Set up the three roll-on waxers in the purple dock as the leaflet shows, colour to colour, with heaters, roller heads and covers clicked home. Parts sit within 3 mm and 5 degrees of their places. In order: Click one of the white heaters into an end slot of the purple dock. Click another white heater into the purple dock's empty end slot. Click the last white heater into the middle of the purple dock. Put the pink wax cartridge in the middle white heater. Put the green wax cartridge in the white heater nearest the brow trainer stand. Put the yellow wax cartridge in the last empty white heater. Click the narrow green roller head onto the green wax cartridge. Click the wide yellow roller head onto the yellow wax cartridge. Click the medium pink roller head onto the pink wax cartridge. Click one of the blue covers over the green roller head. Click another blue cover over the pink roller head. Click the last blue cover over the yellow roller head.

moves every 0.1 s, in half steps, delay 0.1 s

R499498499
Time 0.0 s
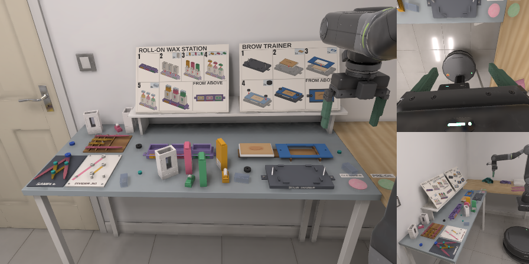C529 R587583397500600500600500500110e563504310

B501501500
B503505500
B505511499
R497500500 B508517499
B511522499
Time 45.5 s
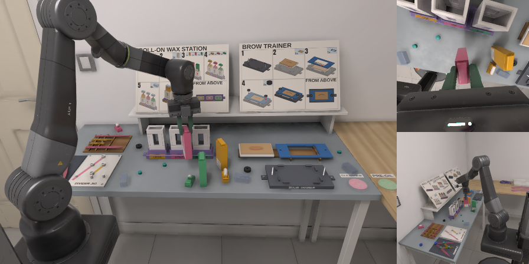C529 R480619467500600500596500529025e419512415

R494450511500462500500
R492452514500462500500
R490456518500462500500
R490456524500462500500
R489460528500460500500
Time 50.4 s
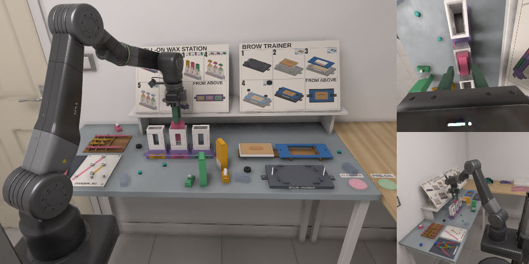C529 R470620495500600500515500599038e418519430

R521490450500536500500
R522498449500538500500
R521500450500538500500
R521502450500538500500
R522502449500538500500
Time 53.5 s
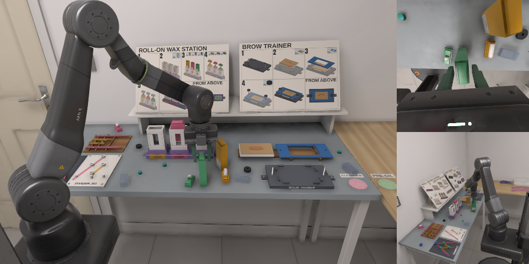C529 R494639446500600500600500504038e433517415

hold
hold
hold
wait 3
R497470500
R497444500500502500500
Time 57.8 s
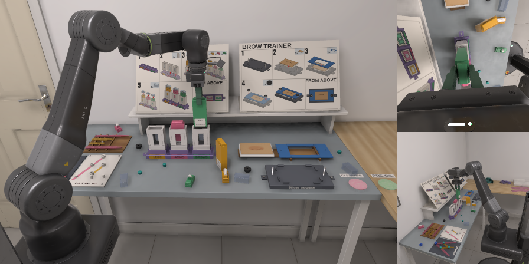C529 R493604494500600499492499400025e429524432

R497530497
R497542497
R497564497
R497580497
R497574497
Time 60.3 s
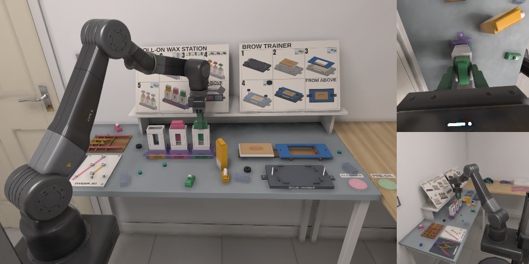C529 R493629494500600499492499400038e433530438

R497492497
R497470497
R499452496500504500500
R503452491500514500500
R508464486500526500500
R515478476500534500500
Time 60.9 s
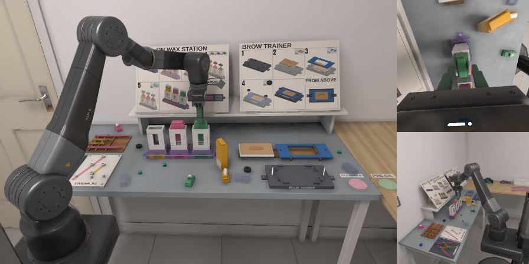C529 R494622494500600499488499401038e431527435

R520486469501536499500
R522494466501536499500
R522498466500538500500
R524502467500538500500
R524502467499538499500
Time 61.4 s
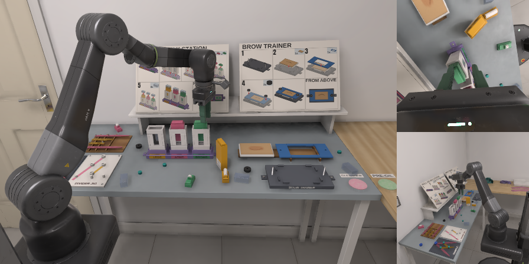C529 R499619486499600499456499410038e433526431

R522502466499538499500
R522504466501536499500
R522506466501536499500
R521506467500538500500
R522510469500538500500
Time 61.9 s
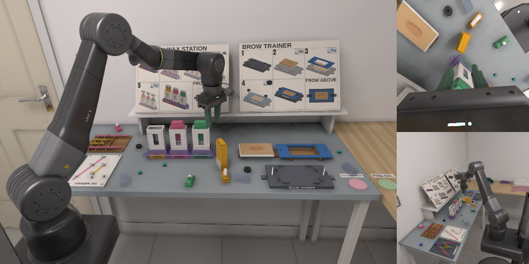C529 R506620478500600500428500431038e437525428

R522514469500536500500
R520518472501536499500
R515520476501536499500
R508522483500530500500
R504520490500522500500
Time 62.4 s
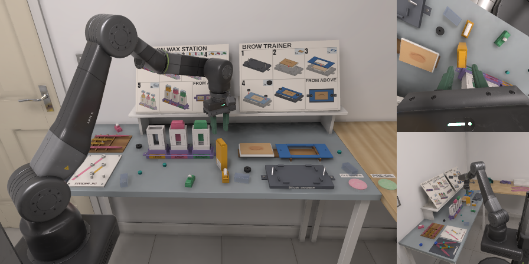C529 R512624470500600500409500459038e441526425

hold
R497500497
hold
hold
R500534500499502499500
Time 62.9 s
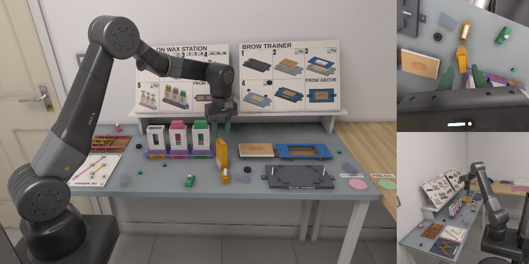C529 R513627469500600500405500469038e442527426

R500568500
R500562500500500500500
R499530499
R497508497
hold
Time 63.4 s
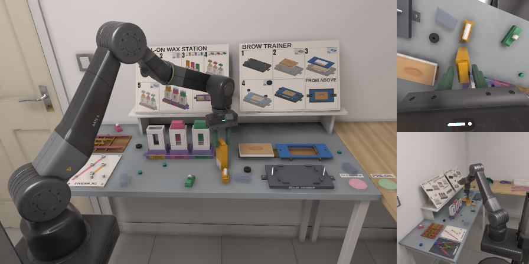C529 R513639469500600500405500469038e445531429

hold
R499498499500500500462
hold
hold
hold
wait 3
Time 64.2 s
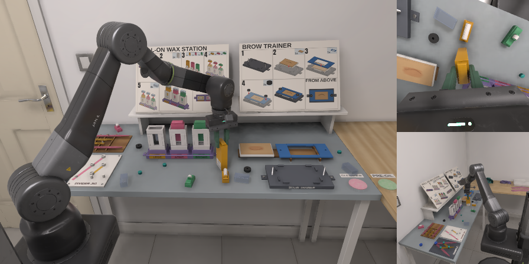C529 R513639469500600500405500469026e445531429

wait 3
R497468497
R496436499500498500500
R482420499501488499500
R465422499500478500500
R441430501500468500500
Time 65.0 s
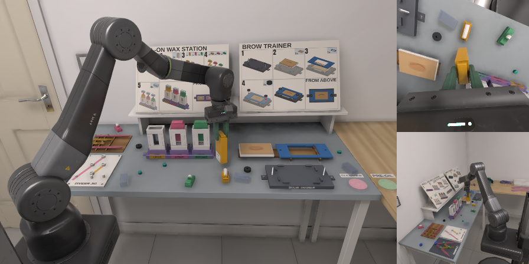C529 R511627470501600500407501463025e439525425

R424442503500464500500
R410452506500462500500
R407456509499460501500
R405460514499460501500
R405464516500462500500
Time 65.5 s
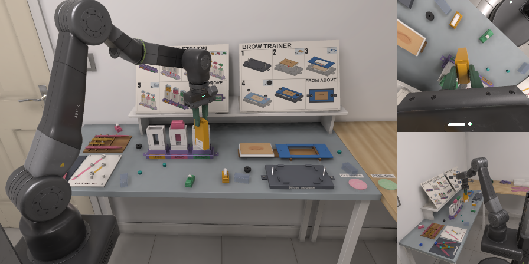C529 R492614471501600500422500437025e425516419

R404468521500462500500
R407468526500462503500
R410466535500462503500
R413464540500462500500
R418464549500462500500
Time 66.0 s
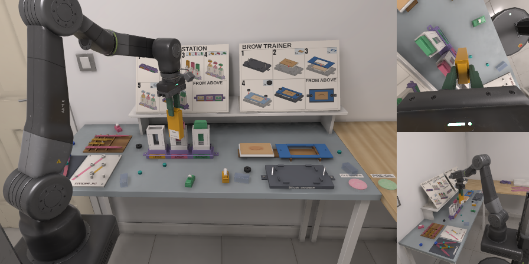C529 R467605478500600500449500414025e411510414

R424462554501462501500
R434470564501462501500
R444478566500464500500
R462500553500472500500
R480516531501480501500
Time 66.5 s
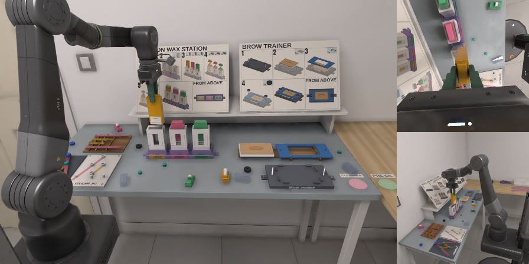C529 R447597496501600500485500401025e404511419

R492514511501490501500
R499502501
hold
R499498499500500500500
R499502499
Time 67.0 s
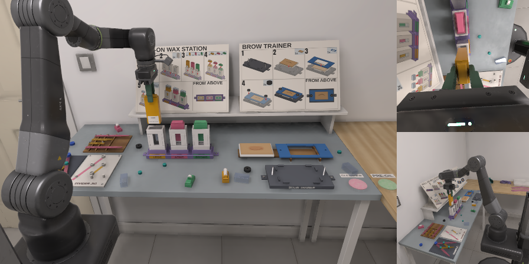C529 R446600498500600500491500400025e404511421

R499516496
R499530493501500499500
R497530494
R499524496
R500530497
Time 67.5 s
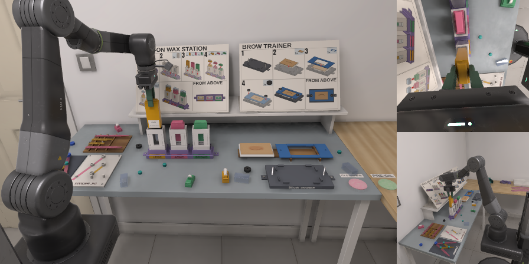C529 R446605498500600500492501400025e404512422

R499542499
R499564499
R499582499
R500574497
R499554496
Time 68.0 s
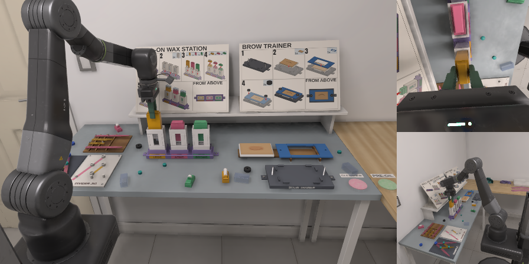C529 R446620498500600500492500400025e406515428

R499534496
R499522499
hold
R499502499
hold
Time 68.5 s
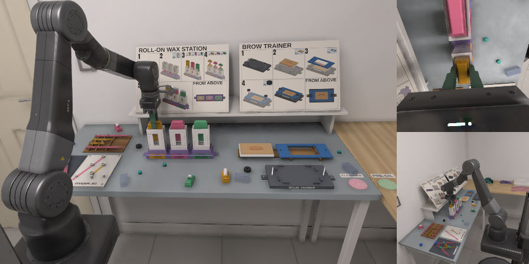C529 R446629498500600500492500400025e408517432

hold
R499498499
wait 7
R500498497500500500513
hold
hold
hold
hold
hold
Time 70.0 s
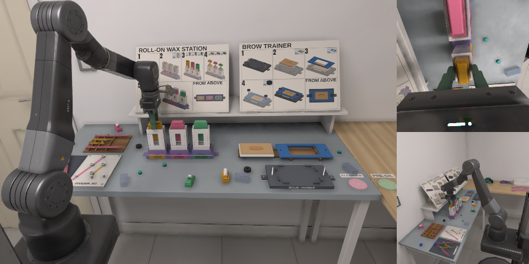C529 R446629498500600500492500400038e408517432

R499494499
R499472499
R497450497500496500500
R500438494500486500500
R506440489500476500500
R515458476500472500500
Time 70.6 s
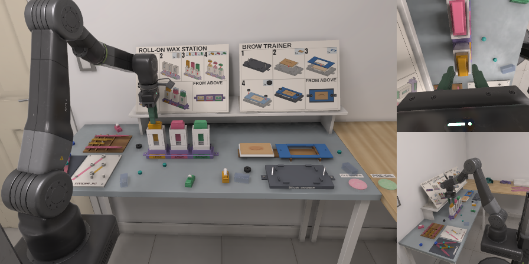C529 R446620498500600500496500400038e406515428

R524480462500470500500
R531506452500468500500
R536522446500466500500
R538530445500464500500
R538532445500464500500
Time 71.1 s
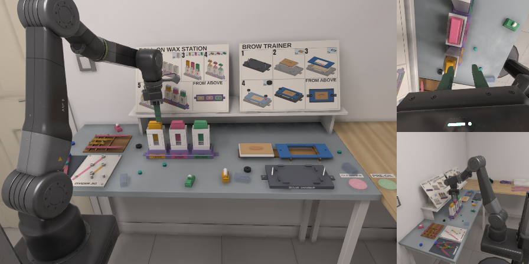C529 R454618486500600501528501404038e409512420

R535532445499464499500
R535532445499462499500
R535532445499462499500
R536532443500464500500
R536530443500464500500
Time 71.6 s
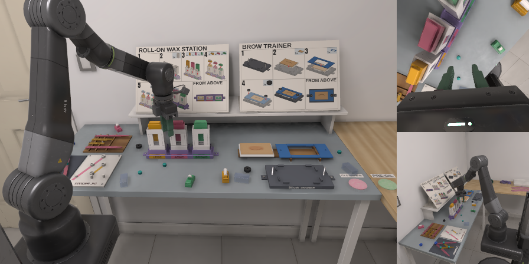C529 R463626473500600500556500417038e413512418

R536532443499464499500
R536532446499464499500
R536532446500464500500
R535532445500464500500
R533534446500464500500
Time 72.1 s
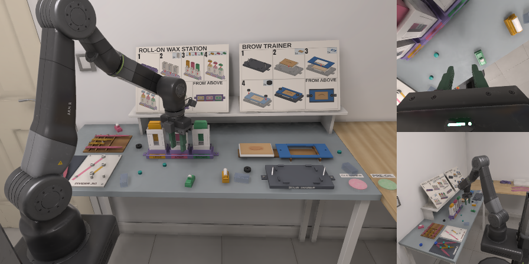C529 R473635459500600500581500441038e420513417

R531538452499464499500
R527544459499466499500
R518542473501470499500
R508534486501478499500
R501520493
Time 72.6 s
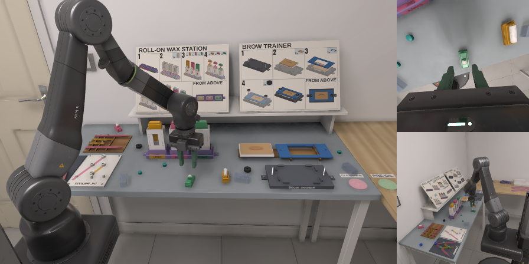C529 R481647447500600500596500471038e430517418

hold
R499498499500500500500
hold
hold
R497522500
R497546500499498499500
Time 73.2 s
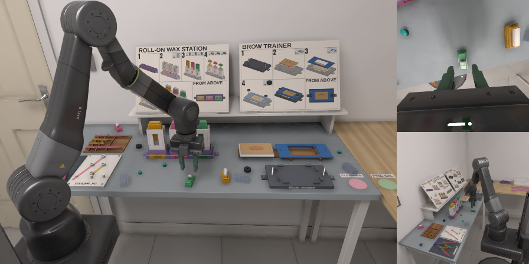C529 R482649447500600500596500473038e431518419

R497558500
R497552500
R499538499
R499524499
hold
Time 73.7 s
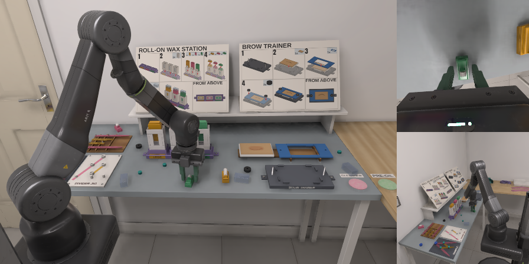C529 R482662447500600499597500474038e438525426

hold
hold
R499500499501500499462
hold
hold
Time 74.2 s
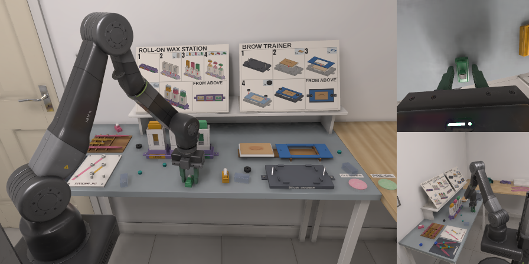C529 R482663447501600500597499474038e438525426

hold
hold
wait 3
R497470500
R497444500500502500500
R497432500500510500500
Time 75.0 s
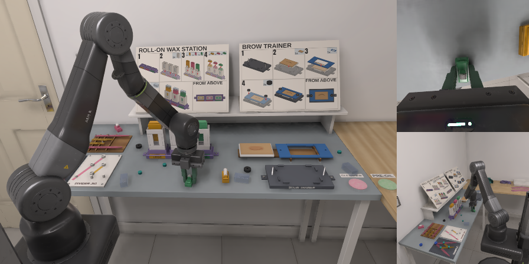C529 R482661447501600500597499474025e437524425

R500438506500520500500
R504442516500528500500
R506444525500534500500
R505448532500536500500
R506452537501536501500
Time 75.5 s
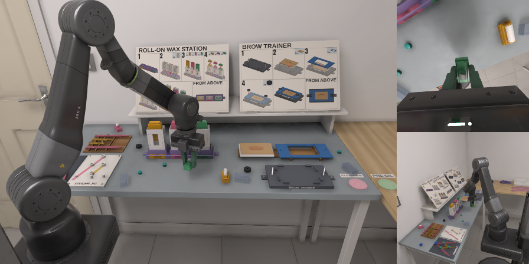C529 R483643451501600500588499453025e428516418

R509456540501536501500
R509458542500536500500
R509460545500536500500
R509462548500538500500
R512464548500538500500
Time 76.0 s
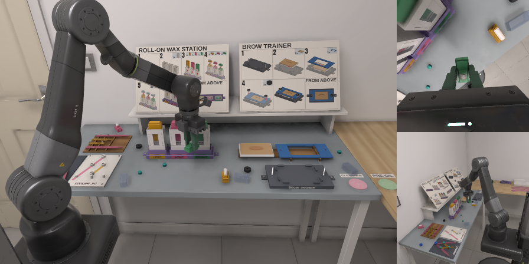C529 R485633461500600500570500428025e426516419

R510464549500536500500
R509464548500536500500
R509464548501536499500
R512466548501536499500
R510466549501536501500
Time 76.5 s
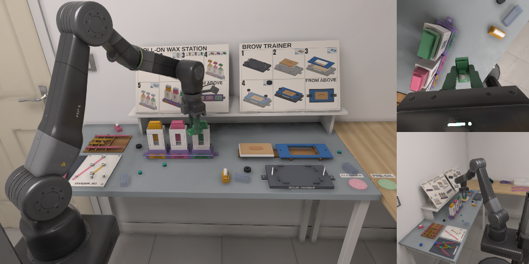C529 R488624475500600499541499409025e426518424

R510468549501536501500
R510470549501536499500
R512474551501536499500
R510480549500534500500
R506498537500528500500
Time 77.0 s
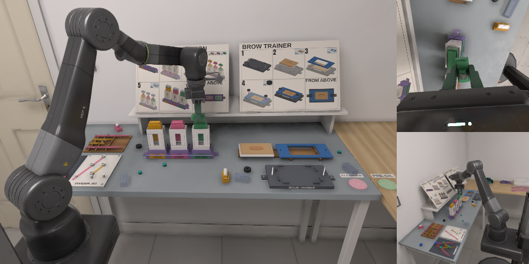C529 R492616489500600500508500400025e428523430

R504512521501522499500
R500510508501512499500
R499502501
hold
hold
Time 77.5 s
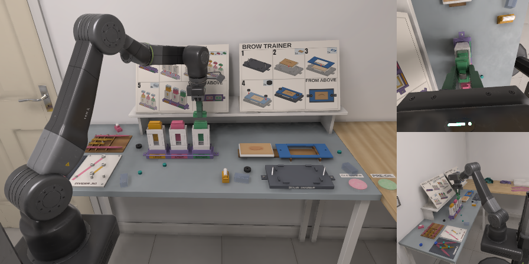C529 R493617495500600500492500400025e430526434

R499510496
R499520496501500501500
R499522496
R499518496
R497516497
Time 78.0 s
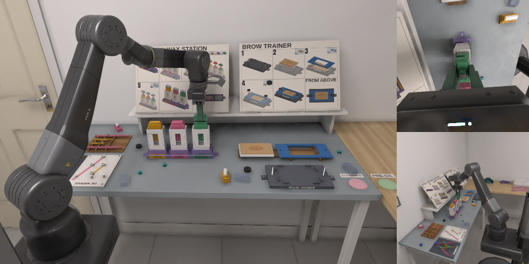C529 R494621494499600500492500400025e431527435

R499516499
R499516499
R497520497
R497522497
R497524497
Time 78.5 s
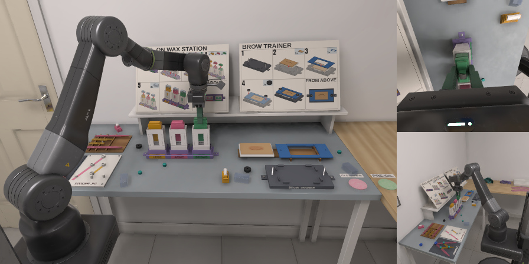C529 R493624494500600501492501400025e432528436

hold
hold
R499508499
R499500499
hold
hold
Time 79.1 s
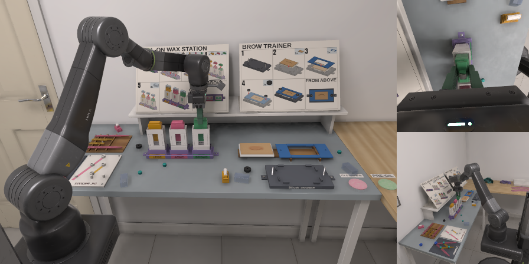C529 R494624494500600500492500400025e432528436

R497500497500500500540
R497500497500500500540
R497500497500500500540
R497500497500500500540
R497500497500500500540
R499498499500500500524
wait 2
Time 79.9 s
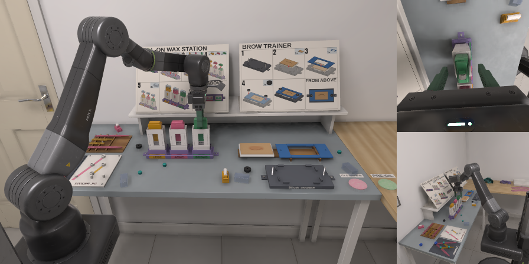C529 R494625494500600500492500400065e432528436

R497494497
R496472499
R497446497
R501434493
R507436482
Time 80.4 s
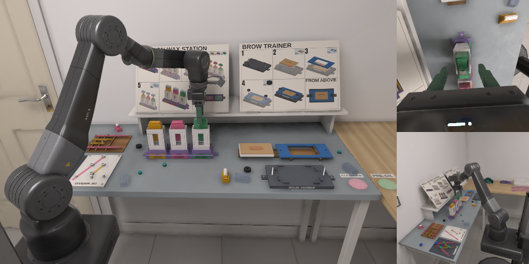C529 R493619494500600500492500400066e431526434

R518456462
R526478439
R533502423
R539518415
R540532413
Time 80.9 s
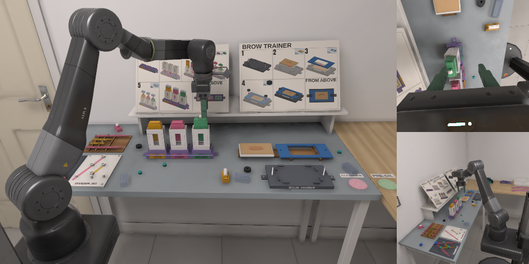C529 R500611480500600500492500400066e432521425

R539538415
R536546420500498500500
R535556425
R529570433
R524580445
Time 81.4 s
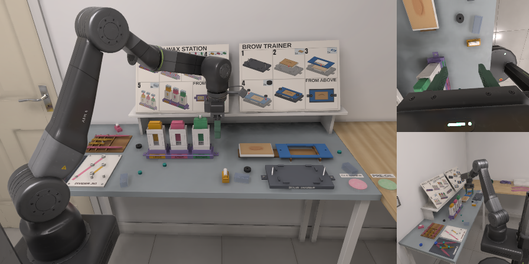C529 R511624459499600500493500400066e440523419

R517586460
R511588472
R506576483
R501556493500500497500
R499530496
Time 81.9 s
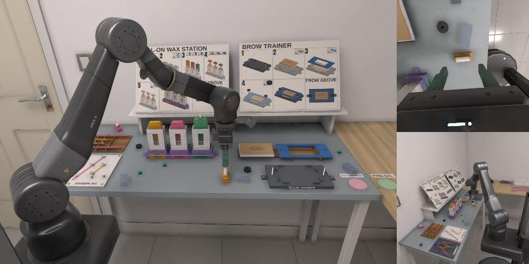C529 R515646451499600500493500400066e449530422

hold
hold
hold
R499522501500498500500
R497546503
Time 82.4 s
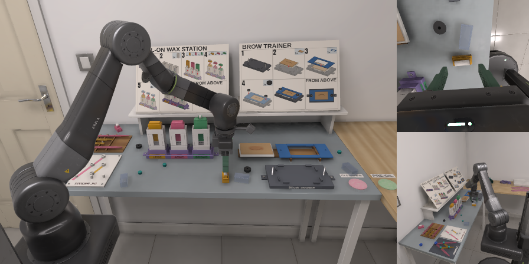C529 R515648451500600500493500400066e449530422

R499558501
R497554500
R499540499
R499524499
R499508499
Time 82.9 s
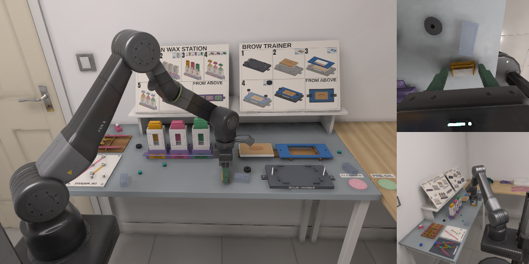C529 R515662451500600500494500400066e454537426

hold
hold
R499498499500500500460
R499498499500500500460
R499498499500500500460
R499498499500500500460
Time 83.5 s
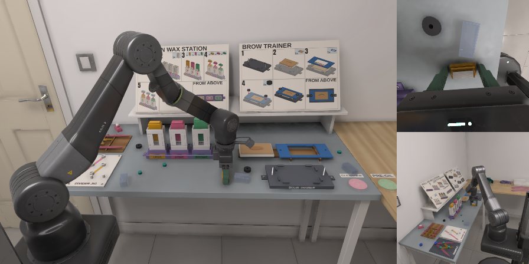C529 R515663451500600500494500400060e455537427

R499498499500500500490
R497498497500500500490
R496498499500500500490
hold
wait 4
R499470499
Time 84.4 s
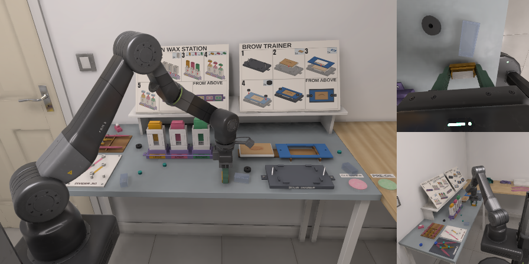C529 R515663451500600500494500400053e455537427

R499440499500498500500
R494422500500488500500
R490422504500478500500
R479424513500470500500
R466428520500464500500
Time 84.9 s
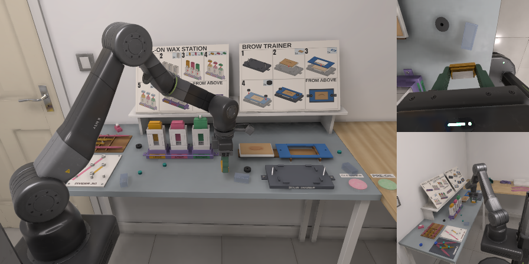C529 R514649452500600500502500400053e449530423

R454436527500462500500
R447444534500464500500
R441454537500464500500
R438460540500464500500
R435466540501462501500
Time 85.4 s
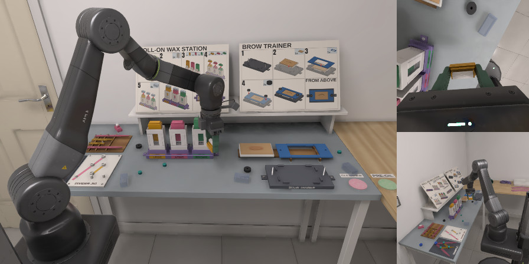C529 R500632461501600500538500408053e433520421

R434468542501462501500
R432472543500464500500
R432474543500464500500
R432474543500464500500
R432474543500464500500
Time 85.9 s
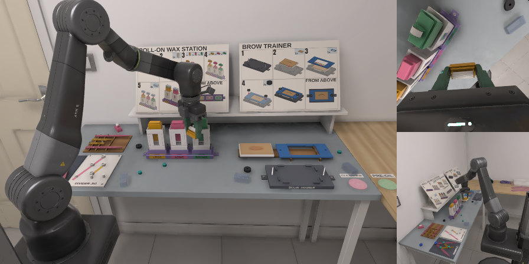C529 R485625472500600500565500424053e424516421

R431474544500462500500
R432474543501462501500
R432474543500464503500
R432474543500464500500
R432476543500464500500
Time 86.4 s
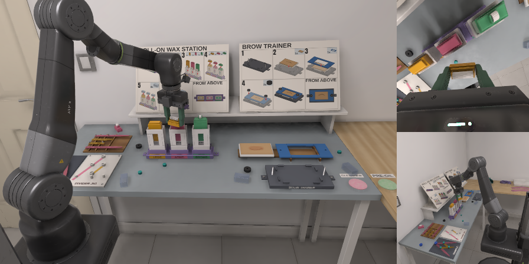C529 R467618484500600500587500450053e415514422

R432478543501464501500
R432484543501464501500
R435492540500466500500
R451508530500472500500
R470520519500478500500
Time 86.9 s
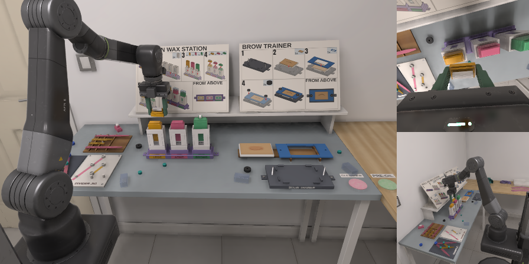C529 R448614497500600500599500484053e406514425

R487514507501488501500
R496504499
hold
hold
R501510499
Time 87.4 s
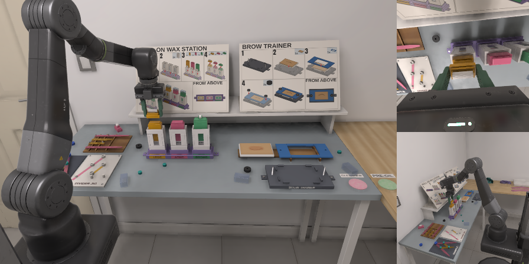C529 R446617498500600500600500492053e406514427

R501520499499500499500
R500524497
R497520497
R499516499
R500514497
